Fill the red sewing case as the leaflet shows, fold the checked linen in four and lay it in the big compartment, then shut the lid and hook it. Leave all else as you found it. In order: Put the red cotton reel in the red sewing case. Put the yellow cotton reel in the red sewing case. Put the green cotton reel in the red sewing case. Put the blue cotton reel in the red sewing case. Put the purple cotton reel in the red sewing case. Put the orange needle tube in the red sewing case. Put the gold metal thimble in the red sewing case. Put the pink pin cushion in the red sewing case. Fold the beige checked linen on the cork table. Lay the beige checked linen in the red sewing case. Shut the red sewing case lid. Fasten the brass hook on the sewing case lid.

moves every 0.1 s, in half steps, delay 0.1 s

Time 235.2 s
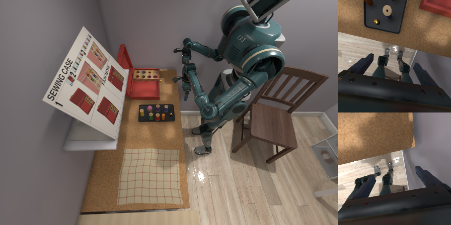C555 R547715519499600500497500600110e616688530 L543704435500600501497499600110e565660364

hold
B501502500
B505506500
B510513501
B514520501
B518525501
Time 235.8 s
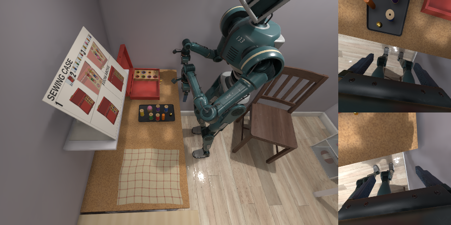C555 R544715515499600500497500600110e614688527 L540704431500600500496500600110e563660361

B521529502
B524532502
B525534502
B525534502
B525534502
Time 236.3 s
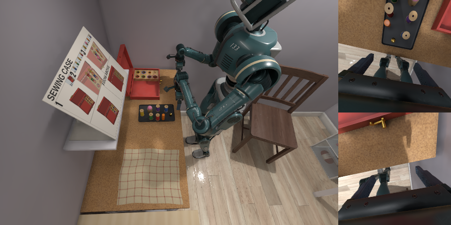C555 R532715497499600500496500600110e603688511 L529704413500600501496499600110e553660344

B524532501
B521529501
B518525501
B514519501
B510513501
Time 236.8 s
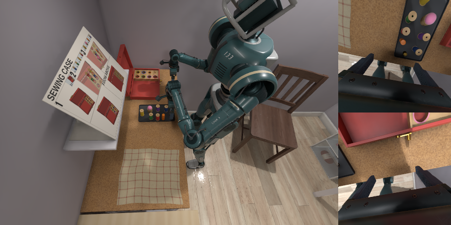C555 R521715480499600500495499600110e591688493 L518704396500600501495499600110e542660326

B505507501
hold
hold
hold
hold
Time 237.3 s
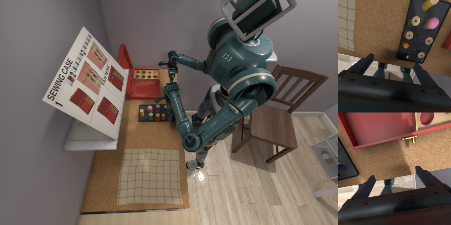C555 R519715478499600500495500600110e588688490 L516704394500600501495499600110e540660322

hold
hold
hold
R495502486500500503460 L500500486500504500500
R488502470500500503460 L500500467500508503500
R479504446500502506460 L501500439501514504500
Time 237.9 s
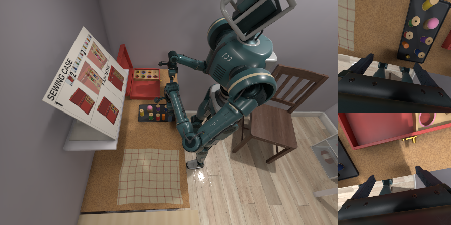C555 R518715476498600500495500600108e588688489 L516704393500600501496499600110e540660321

R473508424501504510460 L501498419501520507500
R469508411501504513460 L500498407503524509500
R467508410500502514463 L499498402503524509500
R466508408498502513500 L500498401501524507500
R465508407498502513500 L502498402500526508500
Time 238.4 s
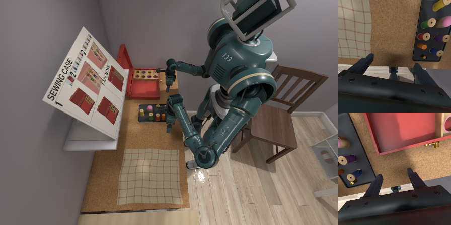C555 R511717456489599501498499600063e583690478 L516704371494600503515498599110e552652301

R465508407500504514500 L500498401500526508500
R467508410500504514500e473498462 L500498401501524507500
R466506408498502513500e461496476 L502498405501522507500
R466508408500502511500e451492483 L500498412501522507500
R466508408501502513500e450490479 L501498434500518506500
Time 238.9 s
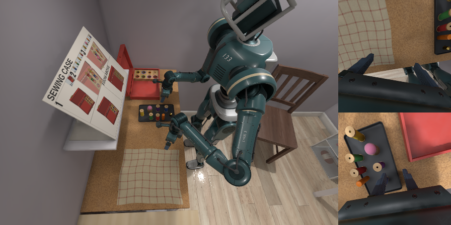C555 R502719431478597501501500600044e575690467 L517703344487599506537499593110e571636284

R467508410500502514500e453488473 L500498456500510503500
R470510416498502513500e457486469 L501500480501504501500
R474512426498502510500e457484475
R483518453498502507500e472488485
R492522477
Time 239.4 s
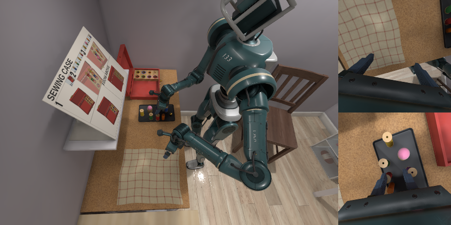C555 R493722408467594502503499600044e562686459 L517703334484598508545500589110e579629280

R497516494
R503514503
R503514506
hold
hold
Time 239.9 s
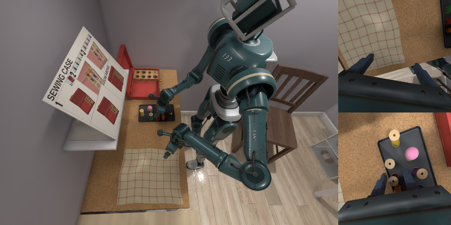C555 R492725404466594501504500600044e561686458 L517703334485598508545500589110e579629280

hold
hold
hold
R499504493e493498498
R498510486e487496498
R499522490e493498498
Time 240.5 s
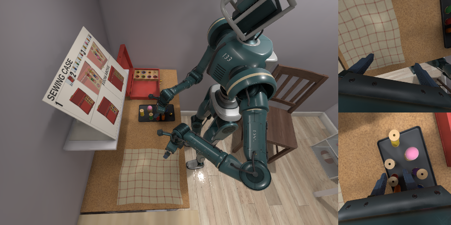C555 R492726404466594501504500600044e561685458 L517703334484598508545500589110e579629280

R502534496e501500501
R501534499
R500526500
hold
R500504500
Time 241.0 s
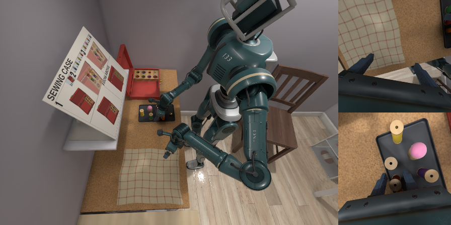C555 R492733403466594501504500600044e560685458 L517703334484598508545500589110e579629280

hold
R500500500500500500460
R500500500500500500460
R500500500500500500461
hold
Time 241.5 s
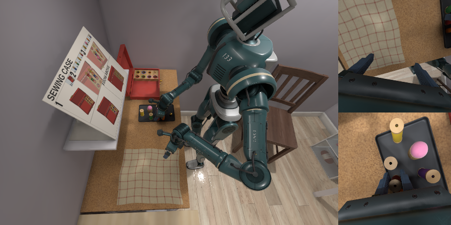C555 R492733403466594501504500600027e560685458 L517703334485598508545500589110e579629280

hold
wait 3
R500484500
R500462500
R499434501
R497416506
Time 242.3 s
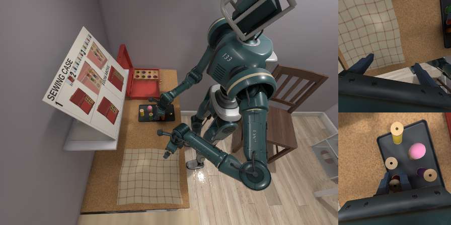C555 R492730403466594501504500600026e560685458 L517703334485598508545500589110e579629280

R486426529
R474450557
R462476582
R459494593500498500500
R457502595
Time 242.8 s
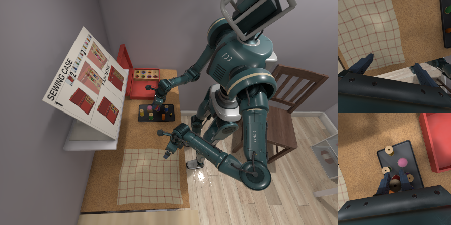C555 R487713414466594501504500600026e556684464 L517703334485598508545500589110e579629280

R457502595500498500500e488494563
R457500595e488490563
R459500596500498500500
R459502596
R457502595
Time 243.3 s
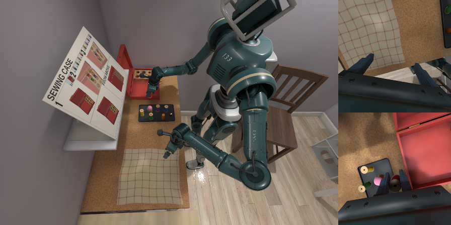C555 R475713440466594500501500600026e554682481 L517703334484598508545500589110e579629280

R457502595501498501500
R459502596
R459502596500498500500
R457500595
R457500595500498500500
